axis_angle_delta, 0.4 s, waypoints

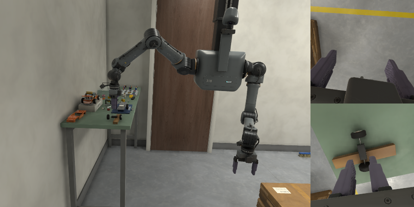R 197 -705 946, 0 0 -100, -100 -2 0, 28. L 451 108 683, 0 0 -100, 0 -100 0, 94. Base. Camera 1533 -353 1325, -97 -6 -25, -7 100 5

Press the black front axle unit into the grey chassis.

right position: 0.0 0.0 -0.9; rotation: -0.44 -0.54 0.72 0.2
left position: -0.1 0.0 0.0
base: 0.0 0.0 0.0
